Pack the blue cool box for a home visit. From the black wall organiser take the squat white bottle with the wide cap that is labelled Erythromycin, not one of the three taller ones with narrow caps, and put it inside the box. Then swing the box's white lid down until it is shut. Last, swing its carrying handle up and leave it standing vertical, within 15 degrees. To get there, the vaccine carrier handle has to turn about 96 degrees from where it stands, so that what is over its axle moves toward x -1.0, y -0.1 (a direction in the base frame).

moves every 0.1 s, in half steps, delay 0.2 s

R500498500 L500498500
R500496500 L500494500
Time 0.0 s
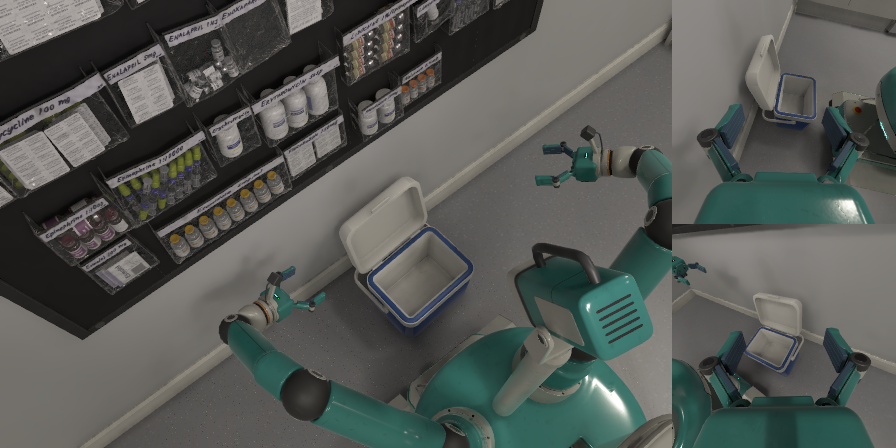C562 R591815443411536526535518592096e627754370 L445837382565543563572493431096e454778302

R500488500e500492500 L500488500e500492500
R501478498e500482500 L500480500e500482500
R501472498e501472503 L500472500e500474500
R500466500e501466503 L501466498e500466500
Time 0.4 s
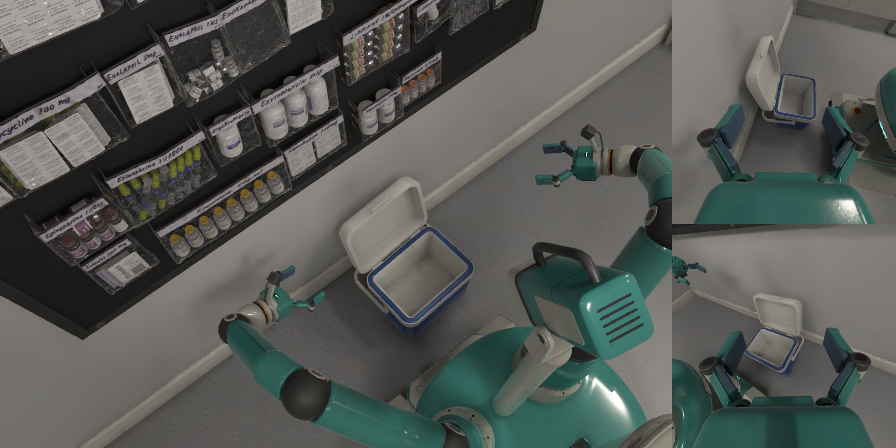C562 R591812443411536526535518592096e627752369 L445834382565543563572493431096e455776302

R502458501e500460500 L501458498e500460500
R500450500e499458497 L500450500e503456499
R500446500e497458495 L500446500e503456499
R501452498e499460497 L500452500e503458499
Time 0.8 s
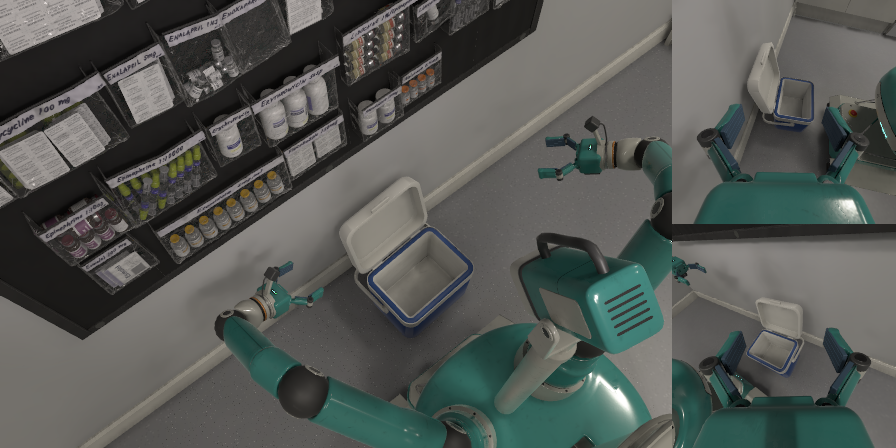C562 R591803443411536526535519592096e627743369 L445826382565543563572493431096e455767302

R501458498e500460500 L500458500e500460500
R500460500e501460503 L500458500e500460500
R500458500e501460503 L500456500e500460500
R500456500e500460500 L500456500e500460500
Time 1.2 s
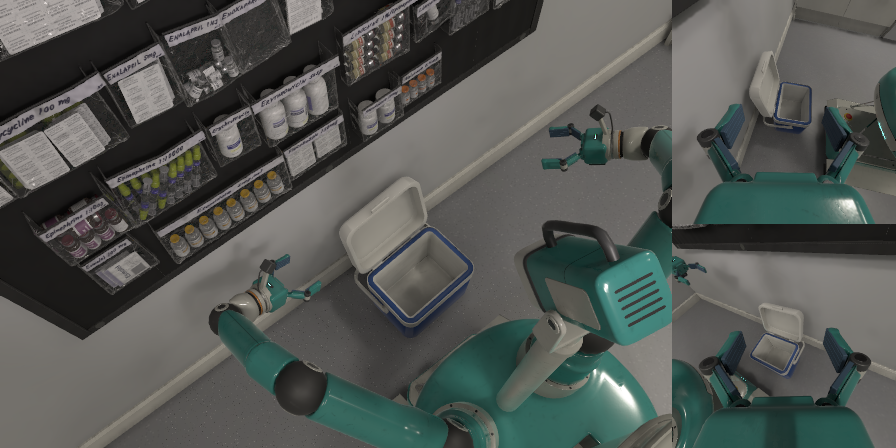C562 R591794443411536526535519592096e627734369 L445816382565543563572493431096e455758302

R500458500e500460500 L501458498e500460500
R501458498e500460500 L501458498e500460500
R501458498e500460500 L500458500e500460500
R502460501e501460503 L500460500e500462500
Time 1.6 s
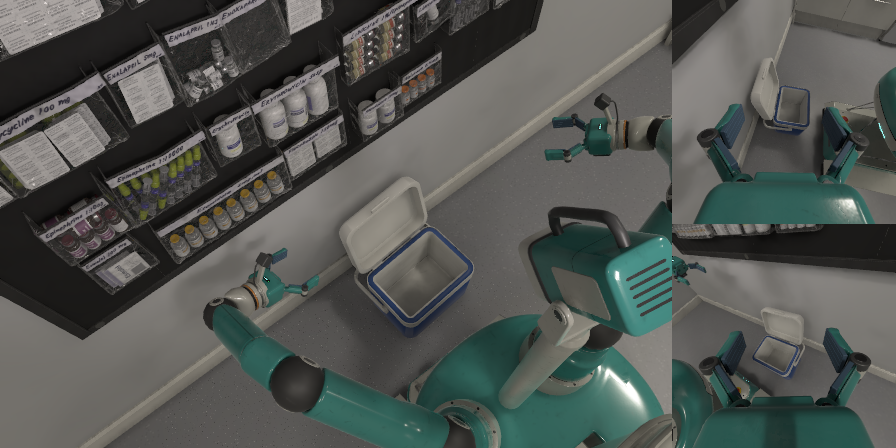C562 R591785443411536526535519592096e627725369 L445807382565543563572493431096e455749302

R502458501e499460502 L502458501e500460500
R500458500e500460500 L500458500e500460500
R501456498e500460500 L501456498e500460500
R500458500e500460500 L501458498e500460500
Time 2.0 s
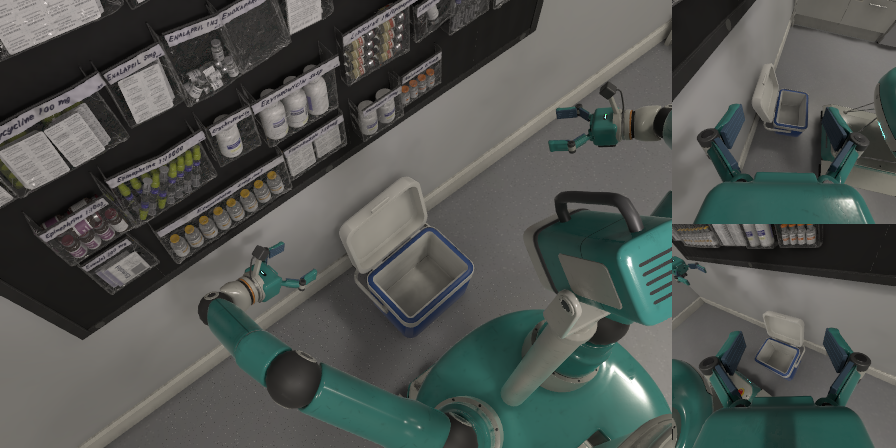C562 R591776443411536526535518592096e627716369 L445798382565543563572493431096e455740302

R500458500e500460500 L500456500e500460500
R500456500e500460500 L500456500e500460500
R501458498e500460500 L500460500e500462500
R501460498e500460500 L501460498e500462500
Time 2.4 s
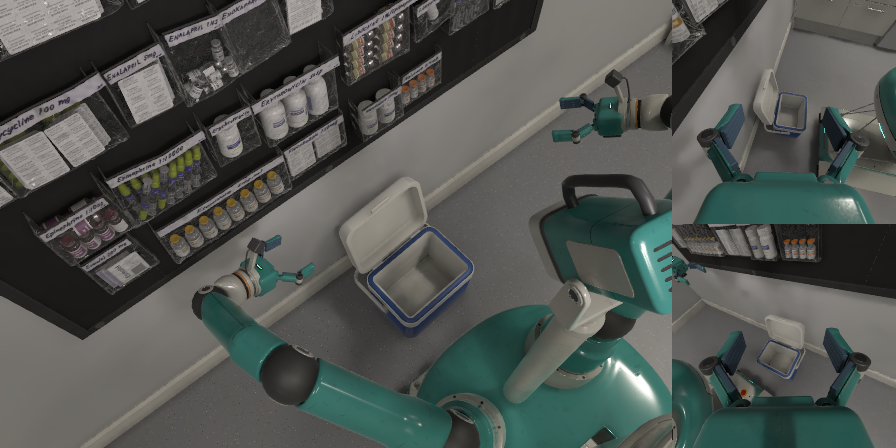C562 R591767443411536526535519592096e627707369 L445789382565543563572493431096e455731302

R500458500e500460500 L500458500e500460500
R500456500e500460500 L500456500e500460500
R501458498e500460500 L500456500e500460500
R501460498e501460503 L501460498e500460500
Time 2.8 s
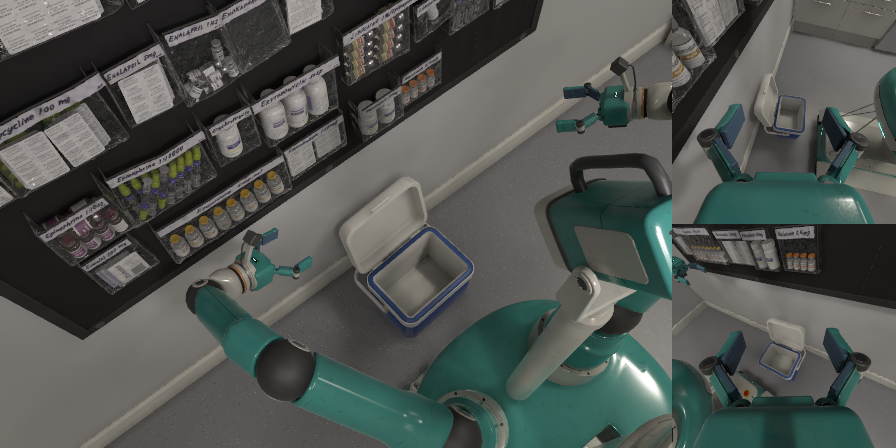C562 R591757443411536526535518592096e627698369 L445779382565543563572493431096e455722302

R502458501e501460503 L503458499e500460500
R502458501e499460502 L502458501e500460500
R500462500e501462503 L500462500e497462501
R501472498e503464505 L500472500e495468503
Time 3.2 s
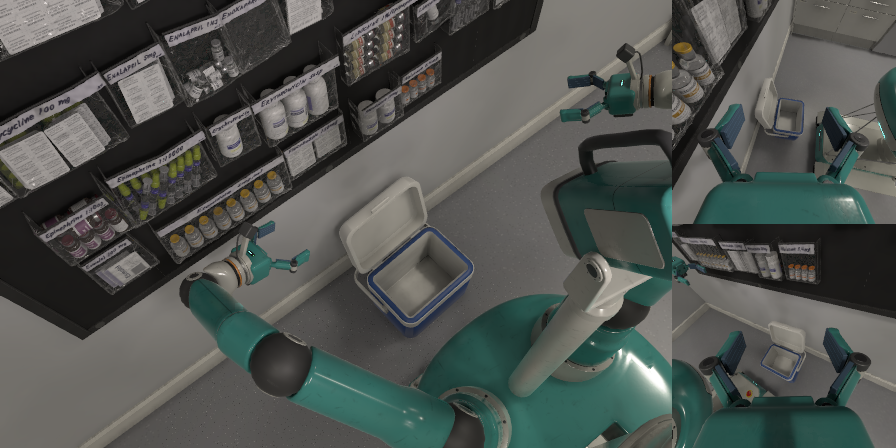C562 R591749443411536526535518592096e627689369 L445771382565543563572493431096e455713302

R501480498e501476504 L500480500e497478501
R500488500e499490502
hold
L501496498
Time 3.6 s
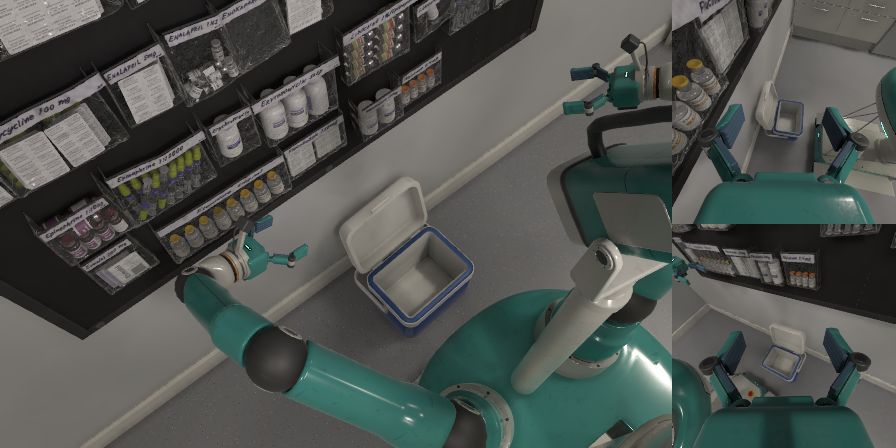C562 R591745443411536526535519592096e627684370 L445767382565543563572493431096e454708302

hold
hold
L502494501
L509478505503496499500
L520458510505492497500
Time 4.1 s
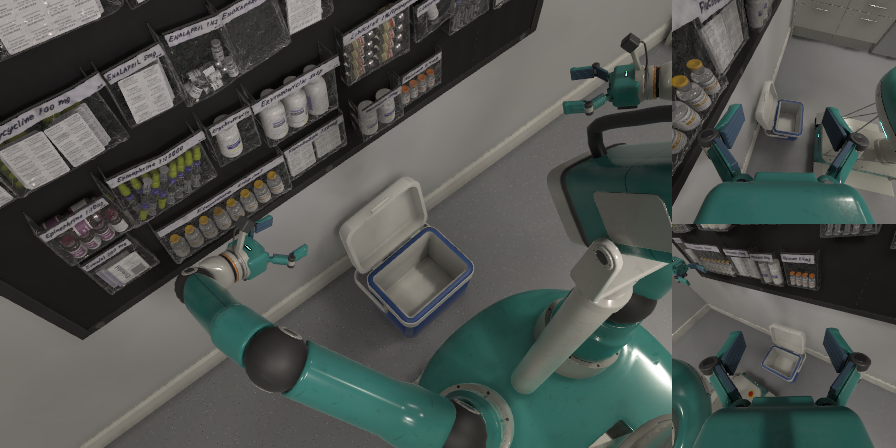C562 R591745443411536526535519592096e627684370 L445767382565543563572493431096e455708302

L532436517507488498500
L541420522509484497500
L543410524511482497500
L541406528513480500500
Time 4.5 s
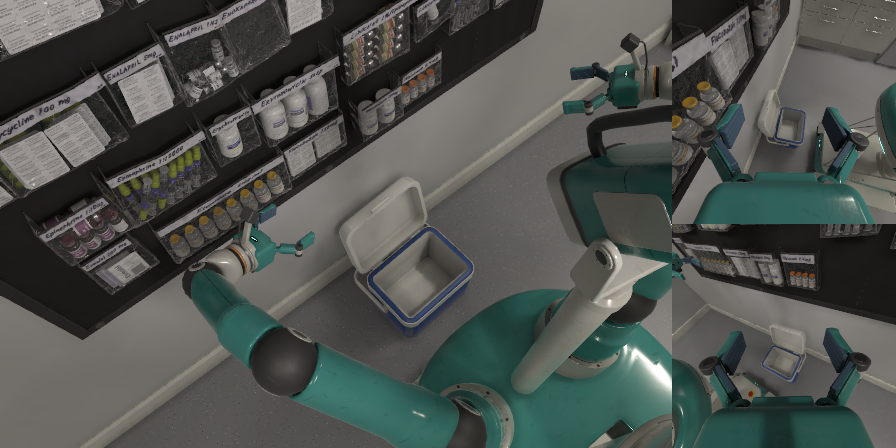C562 R591745443411536526535519592096e627684370 L452755386560538571578495437096e461699298

L539404529515478500500
L535404530516478503500
L530402531515476505500
L526400529517474505491
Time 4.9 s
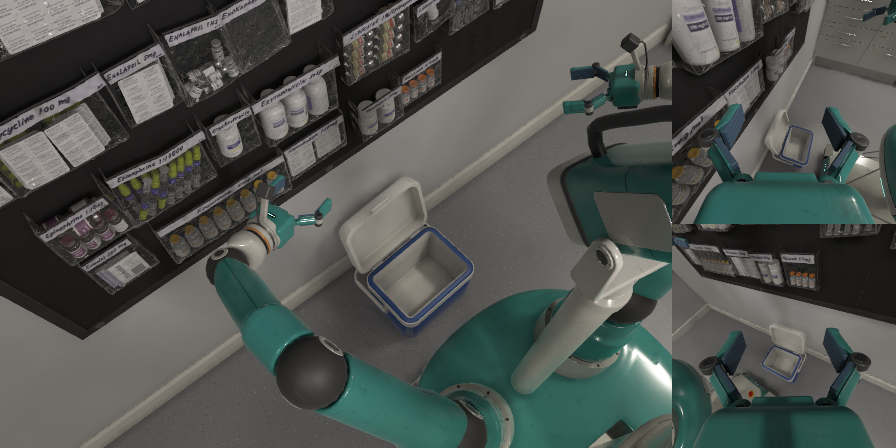C562 R591745443411536526535519592096e627684370 L461734392547531583587502450096e473688291

L519400527519472506500
L510400526519472506484
L503400522519472506500
L498398518518470508493
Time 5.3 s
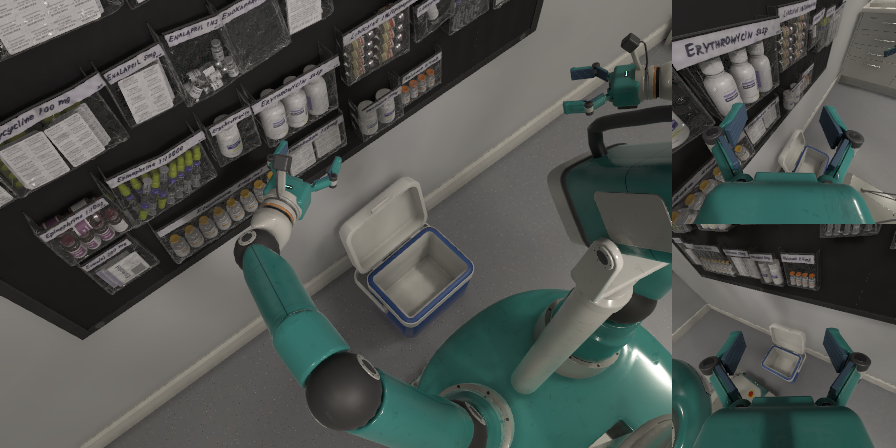C562 R591745443411536526535518592096e627684370 L465713399527520594595511470080e483681284

L494398513517468505500
L491396510517468505491
L488398505515468505500
L483402501514468502490
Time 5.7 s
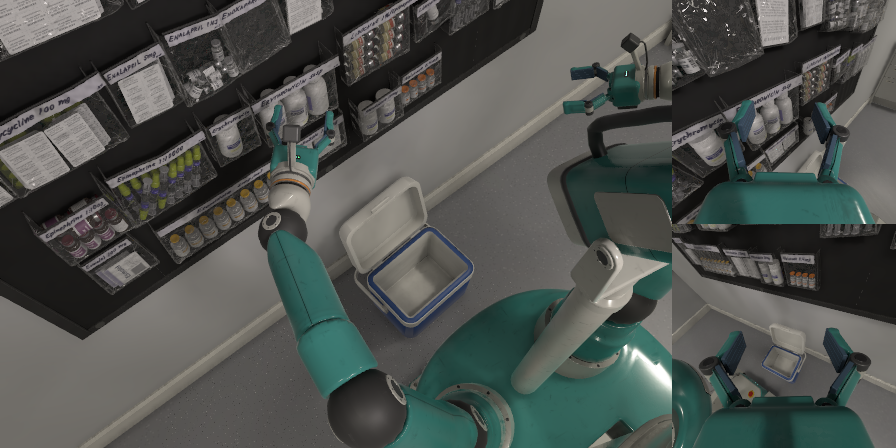C562 R591745443411536526535518592096e627684370 L464690402503508600598518495068e490678278

L478404495513468500500
L475410492509466499488
L475422488505468497500
L475434486500470494487
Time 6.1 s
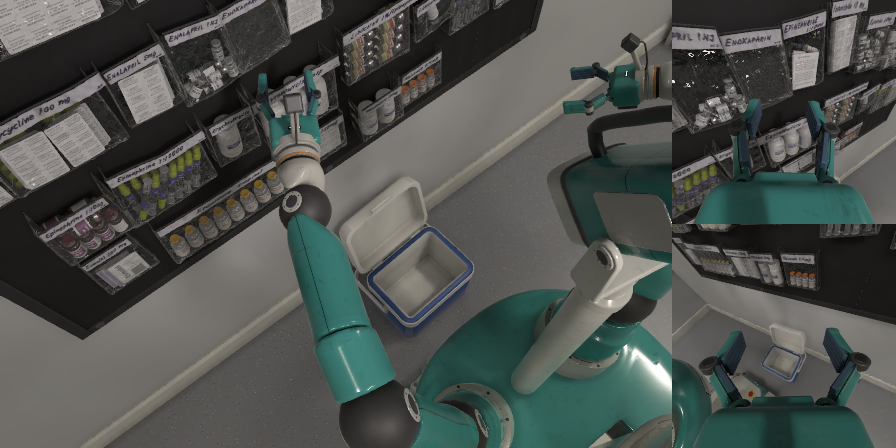C562 R591745443411536526535518592096e627684370 L459670402478500598596518521053e493677276

L471448485495472490500
L471466485487474488494
L471488486481476488500
L476508490475480486500
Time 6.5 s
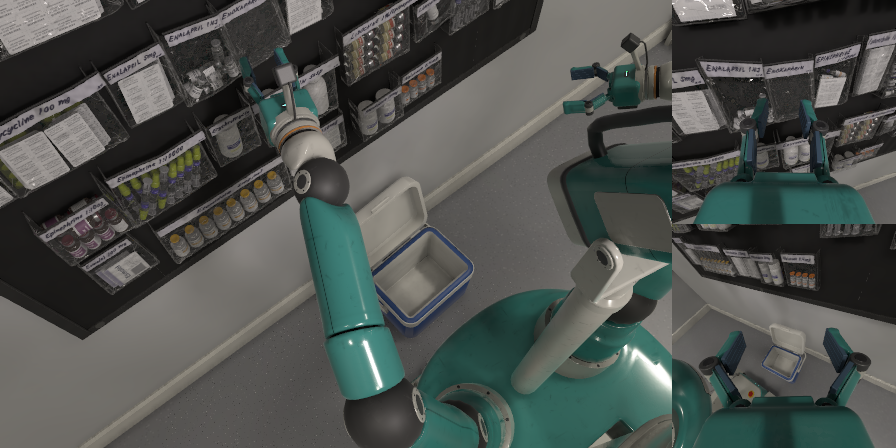C562 R591745443411536526535518592096e627684370 L453659398456509589590513543038e494677279

L476530497471486485500
L475544498469494486500
L471558499469498486500
L468570502469502484500
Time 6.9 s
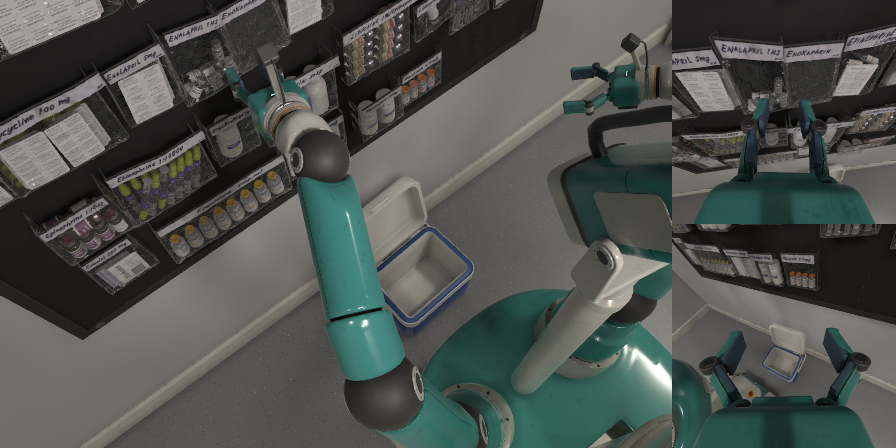C562 R591745443411536526535519592096e627684370 L448666397451530582587513547038e493677286

L463578503471504485500
L458580499475504486500
L463570497481504488500
L474552496486504491500
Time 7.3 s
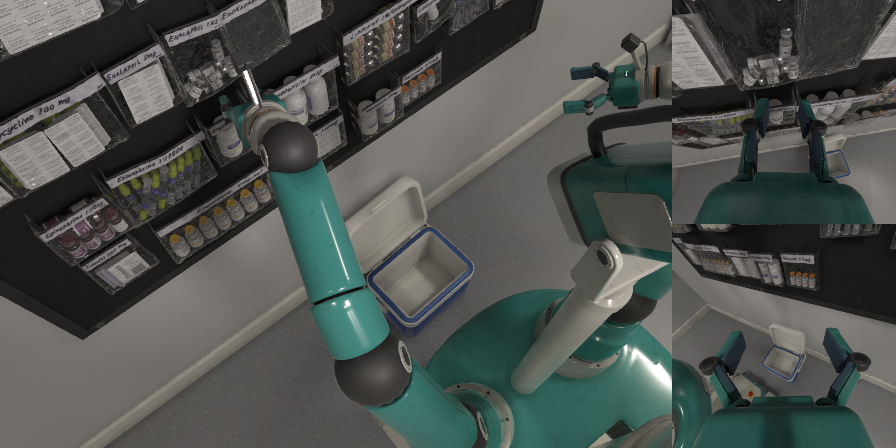C562 R591745443411536526535519592096e627684370 L440683398458552574590513542038e489679293

L484528497491502495500
hold
hold
hold
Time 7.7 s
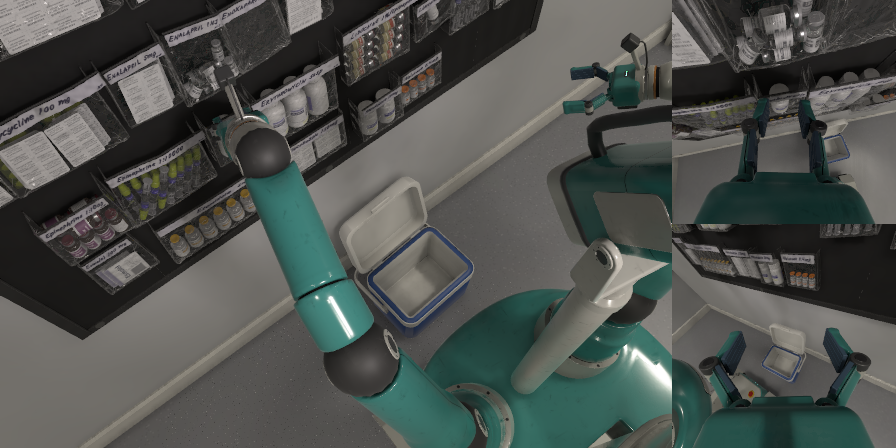C562 R591745443411536526535519592096e627684370 L436691397462559571591511540038e487681295

hold
hold
L501494498
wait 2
L499498502
